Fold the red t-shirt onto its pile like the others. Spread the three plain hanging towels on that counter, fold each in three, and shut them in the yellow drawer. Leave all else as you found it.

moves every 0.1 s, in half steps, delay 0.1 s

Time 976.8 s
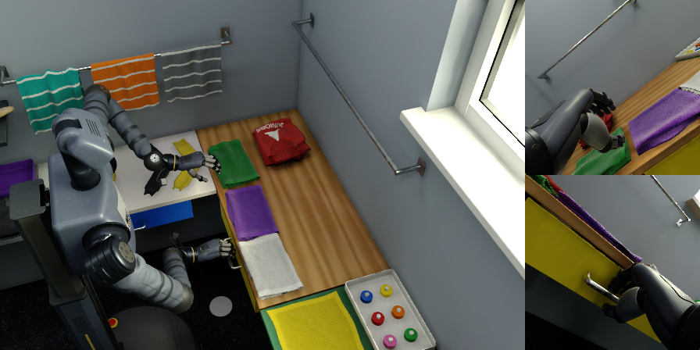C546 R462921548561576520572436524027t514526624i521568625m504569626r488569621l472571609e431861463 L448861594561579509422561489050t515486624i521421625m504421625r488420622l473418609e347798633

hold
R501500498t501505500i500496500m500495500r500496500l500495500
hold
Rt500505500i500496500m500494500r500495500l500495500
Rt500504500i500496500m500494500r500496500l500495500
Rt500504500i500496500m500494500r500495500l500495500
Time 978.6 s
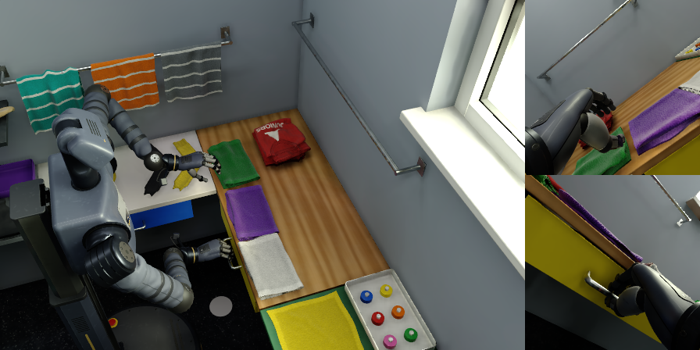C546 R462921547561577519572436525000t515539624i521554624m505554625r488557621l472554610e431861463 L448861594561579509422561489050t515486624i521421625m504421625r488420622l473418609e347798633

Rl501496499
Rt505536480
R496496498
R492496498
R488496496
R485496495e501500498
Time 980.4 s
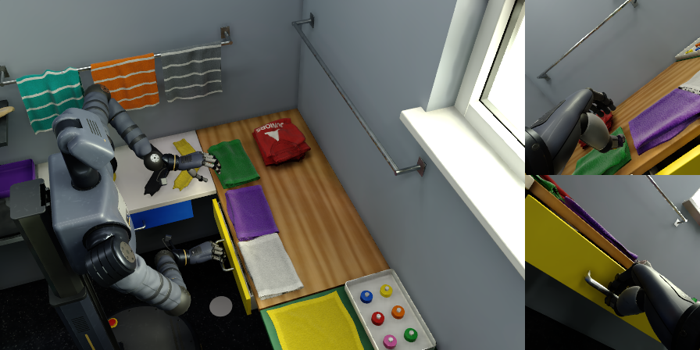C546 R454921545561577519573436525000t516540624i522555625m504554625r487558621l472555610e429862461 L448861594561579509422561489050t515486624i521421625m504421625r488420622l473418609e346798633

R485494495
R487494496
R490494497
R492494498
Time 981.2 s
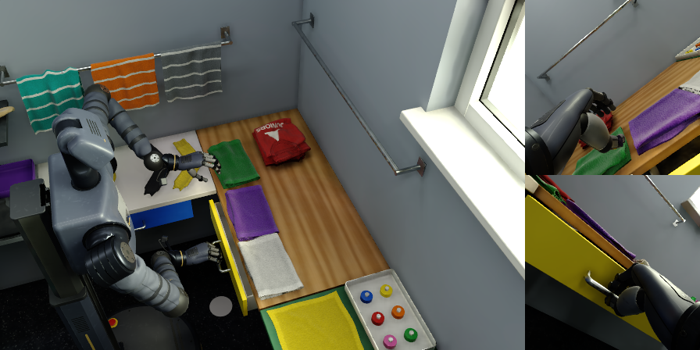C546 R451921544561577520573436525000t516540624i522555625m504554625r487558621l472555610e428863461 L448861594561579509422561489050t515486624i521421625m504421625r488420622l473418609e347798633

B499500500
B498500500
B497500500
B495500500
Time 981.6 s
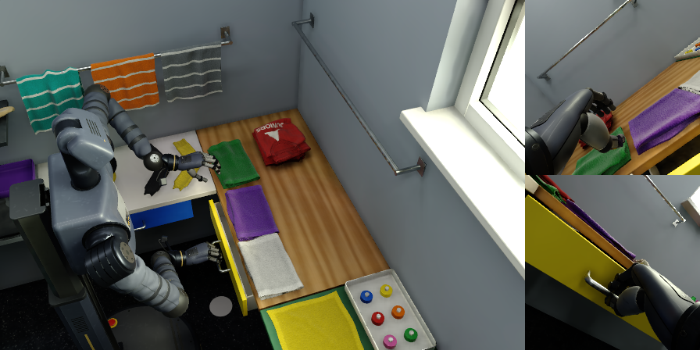C546 R451921544561577520573436525000t516540624i522554625m504554625r487558621l472555610e427863460 L448861594561579509422561489050t515486624i521421625m504421625r488420622l473418609e346798633

B494500500
B493500500
B492500500
B491500500
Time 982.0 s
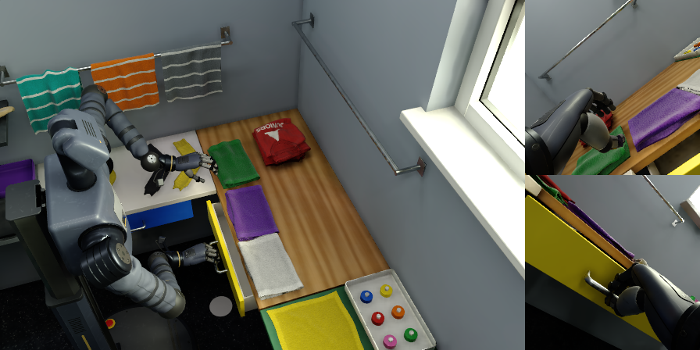C546 R449921543561577520573436525000t516540624i522554625m504554625r487558621l473555610e425863460 L445861593561579509422561489050t515486624i521421625m504421625r488420622l473418609e344798632

B490500500
B489500500
Rt505537478m501491495r501497499 B488500500
R496494498 B487500500
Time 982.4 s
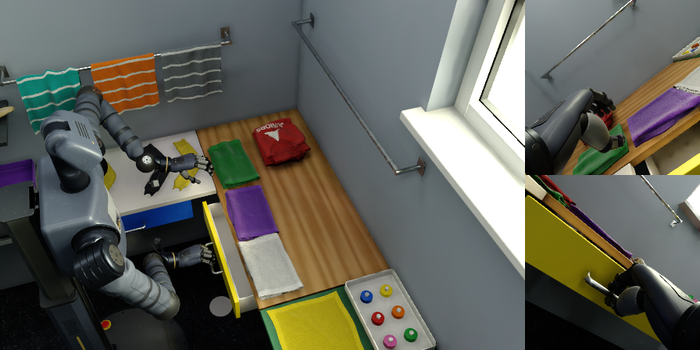C546 R444921541561577520573436525000t516540624i522554625m504554625r487558621l473555610e421863458 L441861592561579509422561489050t515486624i521421625m504421625r488420622l473418609e340798631

B486500500
B485500501
B485500501
B485500500
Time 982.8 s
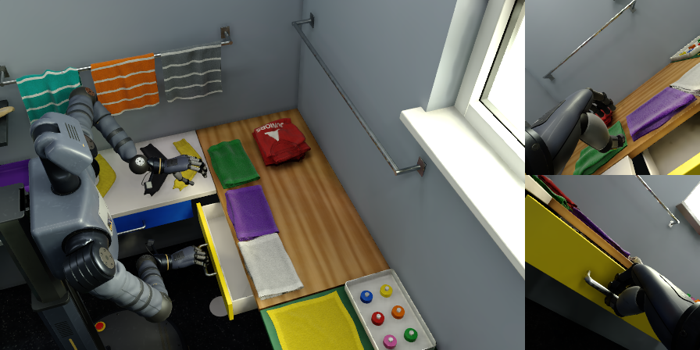C546 R438921539561577520573436525000t516540624i522554625m505554625r488558621l473555610e415863456 L435861590561579509422561489050t515486624i521421625m504421625r488420622l473418609e334798629

B484500500
B484500500
B484500500
B483500500
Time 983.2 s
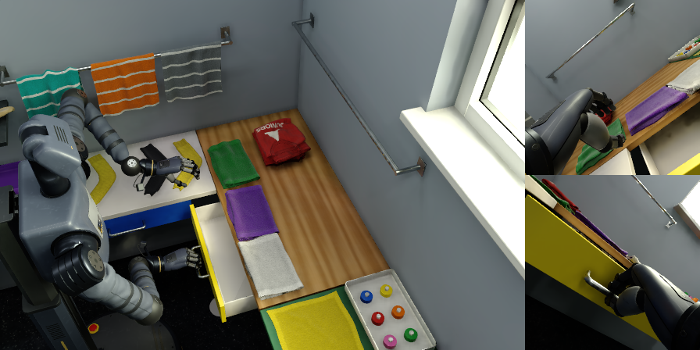C546 R431921537561577520573436525000t516540624i522554625m505554625r488558621l473555610e408863454 L428861588561579509422561489050t515486624i521421625m504421625r488420622l473418609e327798627

B483500500
B484500500
B484500500
B484500500
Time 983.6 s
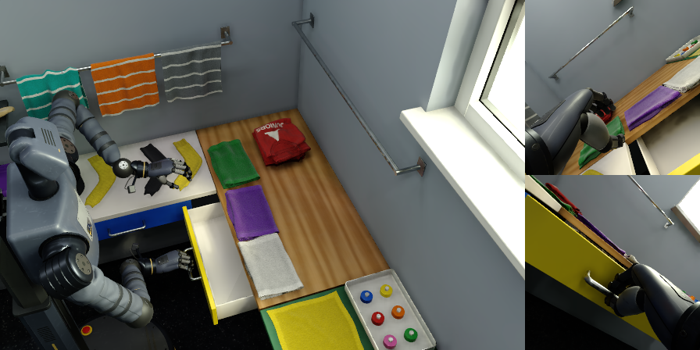C546 R424921535561577520573436525000t516540624i522555625m505554625r488558621l473555610e401863452 L421861585561579509422561489050t515486624i521421625m504421625r488420622l473418609e320798624

B484500500
B485500500
B485500500
Rt506538478i497480491 B486500500
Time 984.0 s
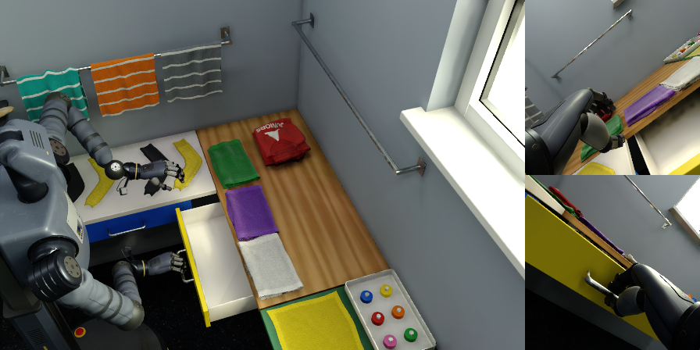C546 R418921533561577520573436525000t516540624i522554625m505554625r488558621l473555610e395863450 L414861583561579509422561489050t515486624i521421625m504421625r488420622l473418609e313798622

B487500499
B488500499
B488500500
B489500500
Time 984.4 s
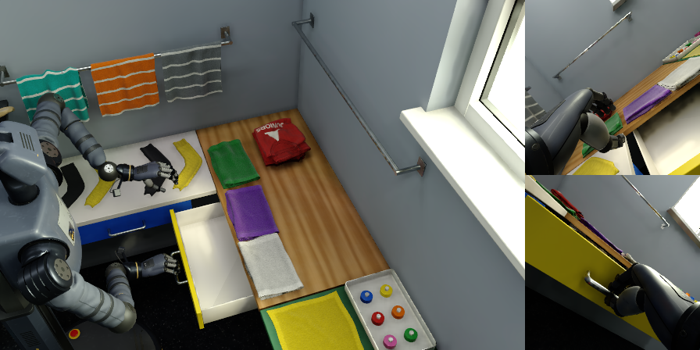C546 R412921531561577520573436524000t516540624i521554625m505554625r488558621l473555610e389863448 L409861581561579509422561489050t515486624i521421625m504421625r488420622l473418609e308798620

B490500500
B491500500
B492500500
B494500500
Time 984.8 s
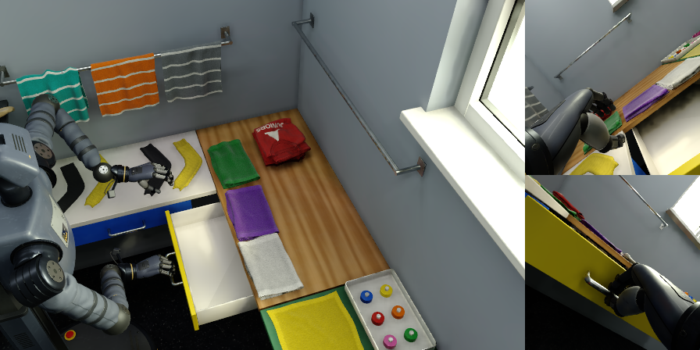C546 R408921530561577520573436525000t516540624i521554625m505554625r488558621l473555610e385863446 L405861580561579509422561489050t515486624i521421625m504421625r488420622l473418609e304798619

B495500500
B496500500
B497500500
Rm499492496
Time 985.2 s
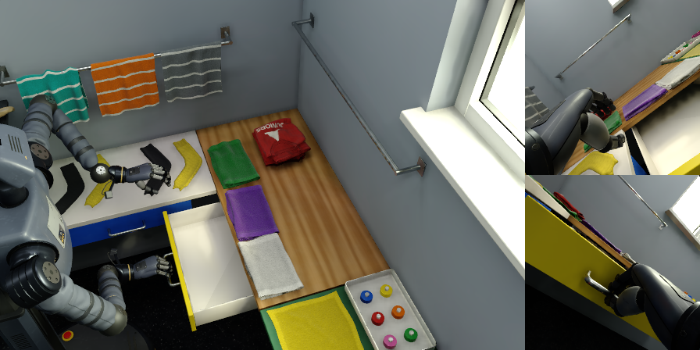C546 R406921529561577520573436525000t516540624i521554625m505554625r488558621l473555610e382863445 L403861579561579509422561489050t515486624i521421625m504421625r488420622l473418609e301798618

hold
hold
R498500499500500500500
R493500496
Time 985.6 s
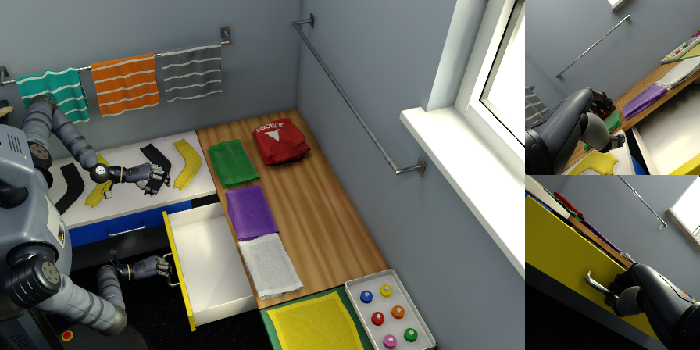C546 R406921529561577520573436525000t516540624i521554625m503554626r488558621l473555610e382863445 L403861579561579509422561489050t515486624i521421625m504421625r488420622l473418609e301798618

R489498495
R487498494
R487498494
R486498493
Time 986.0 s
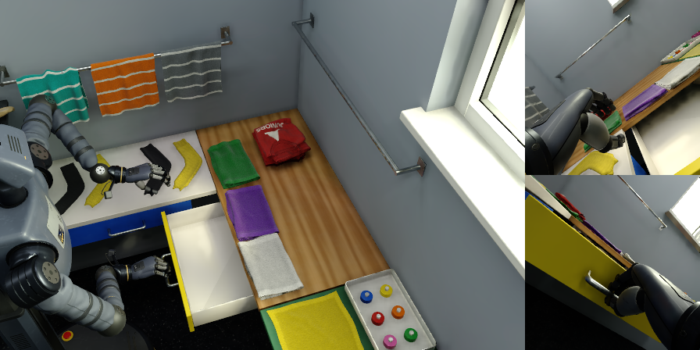C546 R404921528561577520572436525000t516540624i521555625m503554626r488558621l473555610e381863445 L403861579561579509422561489050t515486624i521421625m504421625r488420622l473418609e301798618

R486498493
R486498493
R486498493
R487498494
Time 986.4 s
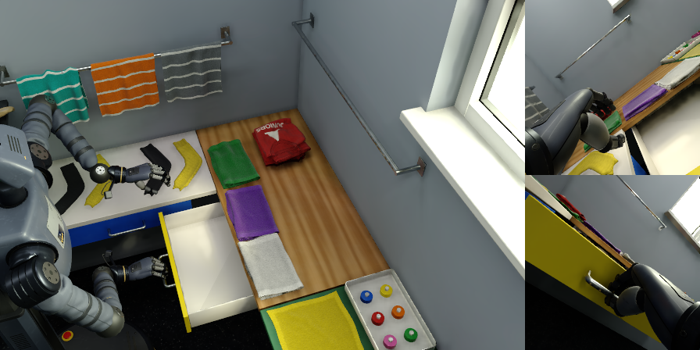C546 R402921528561577520572436525000t516540624i521555625m503554626r488558621l473555610e380863445 L403861579561579509422561489050t515486624i521421625m504421625r488420622l473418609e301798618

R487498494t506538477i498480489m501491495r500498499l501497499
R487498494
R486498493
R486496493
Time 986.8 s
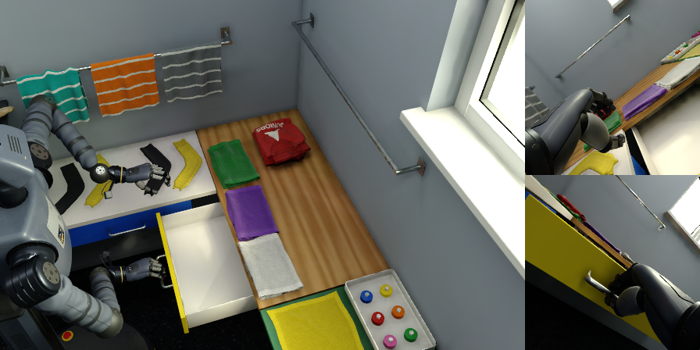C546 R399921527561577519572436525000t516540623i522555625m503554626r488559621l473555610e379864444 L403861579561579509422561489050t515486624i521421625m504421625r488420622l473418609e301798618

R486496493
R487496494
R487496494
R487496494
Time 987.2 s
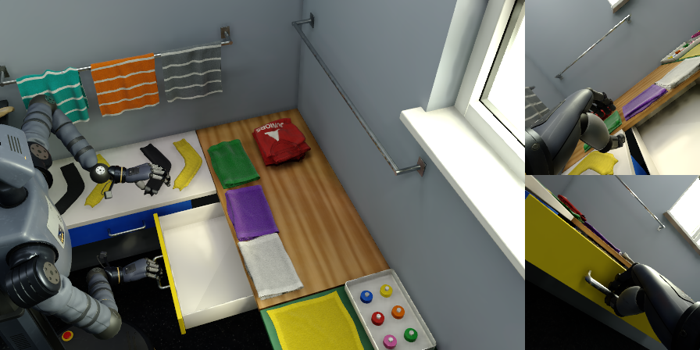C546 R397921526561577519573436525000t516540623i522555625m503554626r488559621l473555610e378864444 L403861579561579509422561489050t515486624i521421625m504421625r488420622l473418609e301798618

R489496495
hold
R495496497
hold
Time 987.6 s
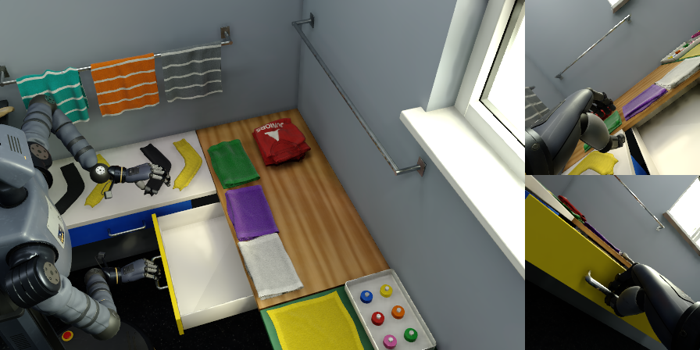C546 R395921526561577519573436525000t516540623i522555625m503554626r488559621l473555610e377865443 L403861579561579509422561489050t515486624i521421625m504421625r488420622l473418609e301798618

hold
R498500499500500500500
hold
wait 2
R497496496505500503500t503528486i498485493m501494497r500498500l500498499
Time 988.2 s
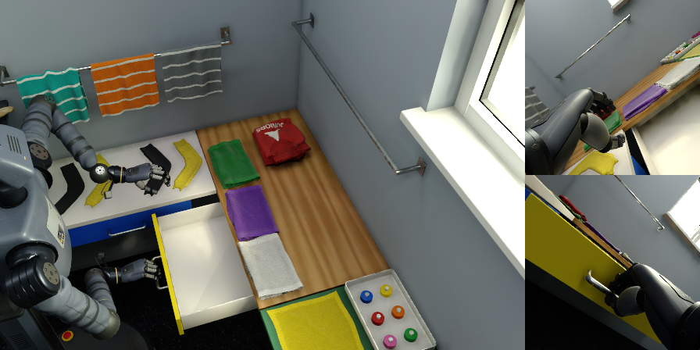C546 R395921526561577519572436526000t516541623i522555624m503554625r488559621l473555610e377865444 L402861579561579509422561489050t515486624i521421625m504421625r488420622l473418609e301798618

R496494496508502502500t501508497i499496498m500498499r500499500l500499500
R496494496t500499500i501500500m500501500r500501500l500501500
R494492495t500498500i501502500m500502500r500502499l500502500
R489486495504500502500t500498499i501503499m500503499r500504499
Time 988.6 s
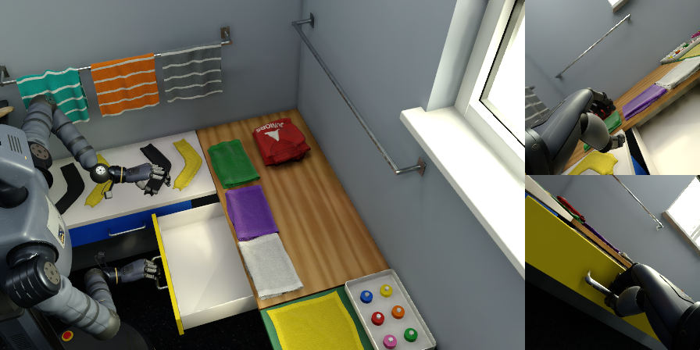C546 R395921526561577520573436524003t516538624i521556625m503555626r488559622l473556610e377865443 L403861579561579509422561489050t515486624i521421625m504421625r488420622l473418609e301798618

R486482493502500505500t500498499i500503499m500504498r500505500l500506500
R483474494498500508500t500490500i500511500m500511499r500511501l500513500
R485468495497500510500m501512499r500507501l499512500
R491462496496500512500t499492501i499505501m501507500r500502500l500508500
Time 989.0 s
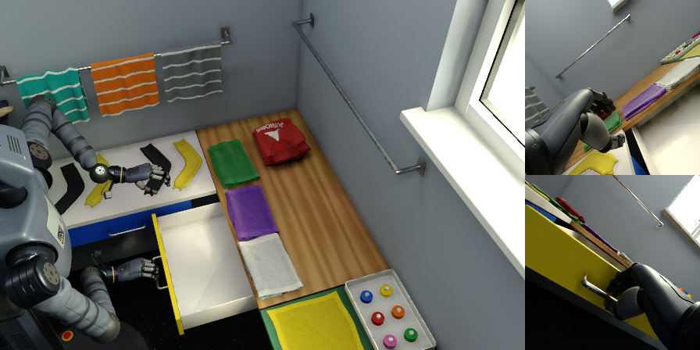C546 R392917524558579521575438524015t516533623i522563624m503563625r488566621l473563610e378865441 L402861579561579509422561489050t515486624i521421625m504421625r488420622l473418609e301798618

R495458497495500515500t499497500m500501500r500499500
R496458498495500515500m500498500e520494492
R499464497496500512500
R500480500497500505500
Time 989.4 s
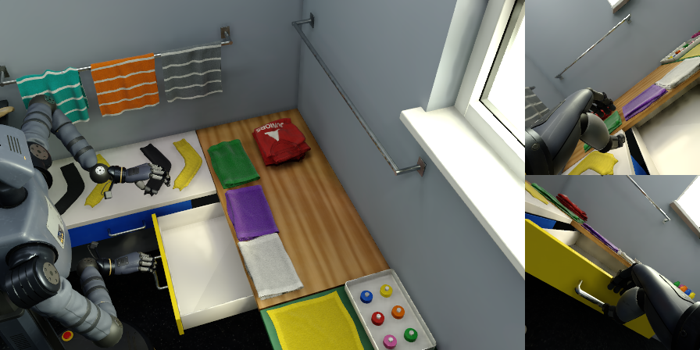C546 R390908524549585518581447526028t515525624i521568625m504569625r488569622l473571610e381864437 L402861579561579509422561489050t515486624i521421625m504421625r488420622l473418609e301798618

R500494500
hold
hold
R501492498t500495500i500505500m500505500r500505500l499505500 L505500498t500502500i500498500m500498500r500498500l500498500
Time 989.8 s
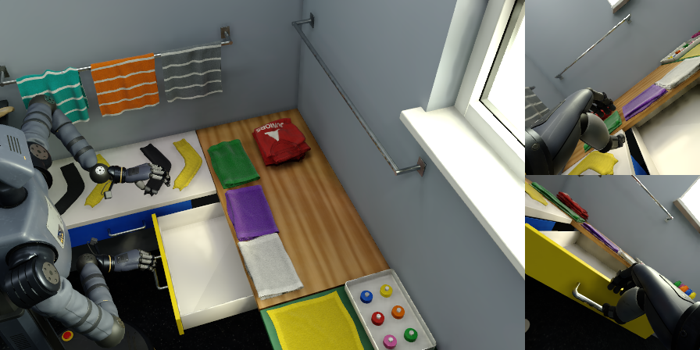C546 R390906524547586517582450526028t515525624i521568625m504568625r488569622l473571610e382864437 L402861579561579509422561489050t515486624i521421625m504421625r488420622l473418609e301798618

R502482496499498502500t500487500i500513500m500513500r500512500l499513500 L510500498
R504478496i500512500r500512500 L514500498
R504476496499498502500 L515500496
R505474494498498504500 L515500496
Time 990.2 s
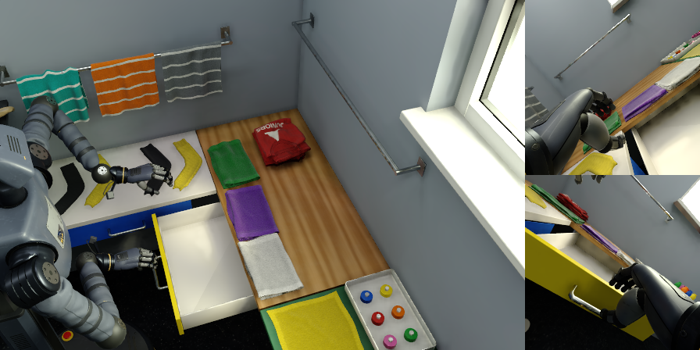C546 R391902523546587517583451527051t515514624i521580626m504580625r488581622l472583610e383863436 L405861579561579509422561489053t515487624i521419625m504419625r488418622l473416609e302799618

R508474493498498504500 L518500495500502500500
R512472490499498502500 L521502495
R513472487499496502500 L521504493
R514472485498496504500e503498475 L523504489
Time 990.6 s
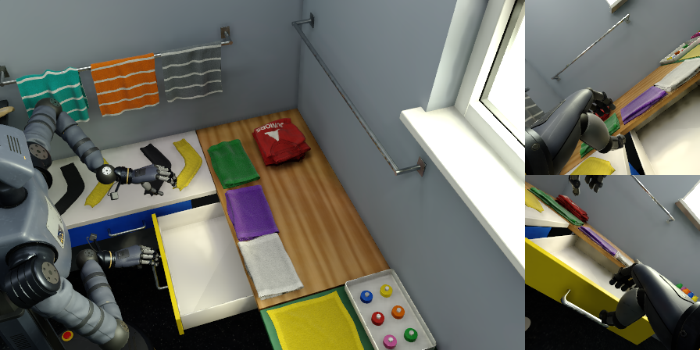C546 R393896521544588517583453529054t515512624i521581625m504581625r488582622l472584610e386862433 L409862578561579508422561489053t515487624i521419625m504419625r488418622l473416609e305802618

R517470484498498504500e502498474 L525504490
R519470485498496504500 L526504488
R522472482498496504500 L529504487
R524476478498496504500 L530506484499502502500
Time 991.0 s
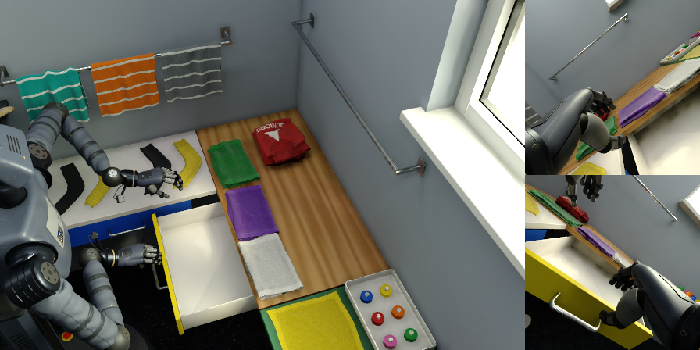C546 R396889518541590517584456533054t515512624i521581625m504581625r488582622l472584610e388861428 L414863575561579508422561489053t515487624i521419625m504419625r488418622l473416609e310806618

R527476477 L531508482
R535478475501496498500 L531508482
R544478470500496496500 L532508480
R557478466501496494500e538468450 L535510479
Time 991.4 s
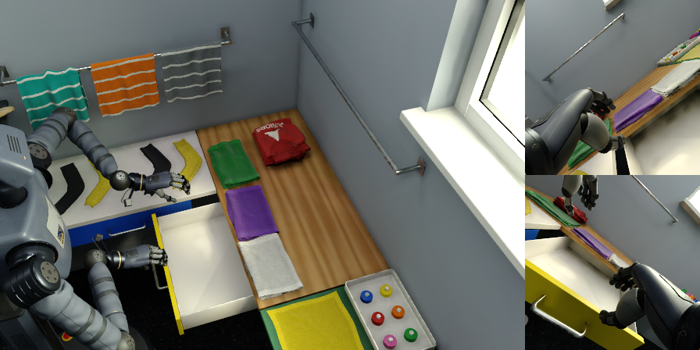C546 R403884512540590518583456535054t515512624i521581625m504581625r488582622l472584610e393858421 L422865571560580507421561490053t515487624i521419625m504419625r488418622l473416609e317811617

R568480462503494495500e543458441 L537510478
R577480458504494496500e539452434 L537510478502502501500
R584480457503496495500e533450434 L537512476
R587482458503496495500e529446436 L536512473
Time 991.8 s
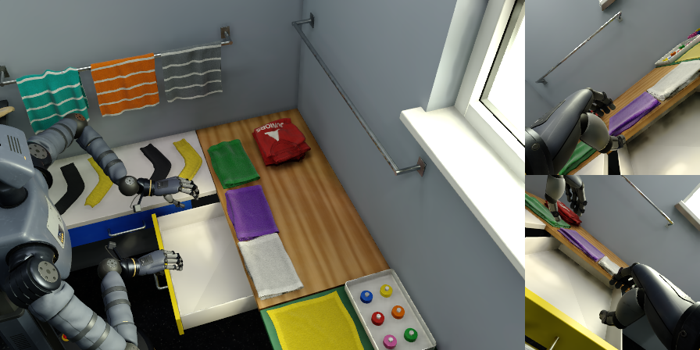C546 R419880504543588521579452538054t515512624i521581625m504581625r488582622l472584610e402849408 L430867567560580507421560491053t515487624i521419625m504419625r488418622l473416609e325816614

R587486460503496495500e523446440 L537512474
R586490462503496495500e518450446 L537512474
R581492466503496495500e513454455 L538512472500502500500
R576496473503496495500 L540514468
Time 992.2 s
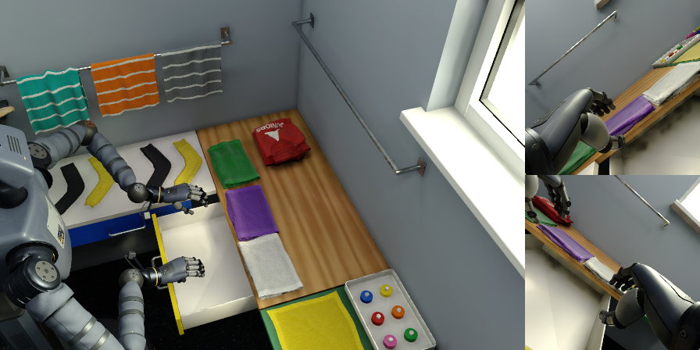C546 R439877495546586524576448539054t515512624i521581625m504581625r488582622l472584610e407837395 L438870560560580507421560491053t515487624i521419625m504419625r488418622l473416609e334822611

R569500478502496496500 L541516467e547518476
R563502480502496496500 L539518466499502502500
R563504482502496496500 L540518464
R560508483 L541518462
